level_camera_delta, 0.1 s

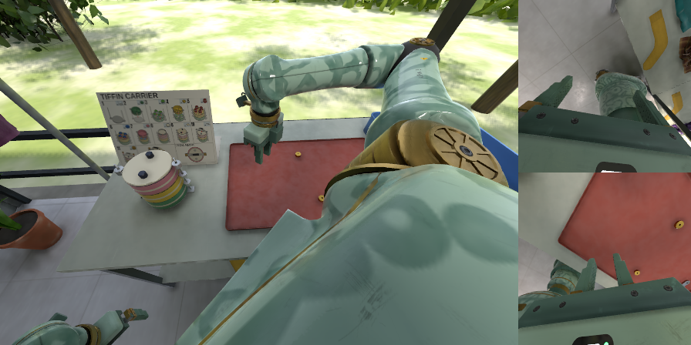R 12 363 352, -1 100 0, 57 0 82, 31. L -357 617 -58, 0 100 0, 65 0 76, 110. Base. Head -50 52. Camera 1386, 0 78 62, 100 0 0

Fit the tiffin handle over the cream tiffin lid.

R556507503500508499500 L500500500500500500500 B500500500
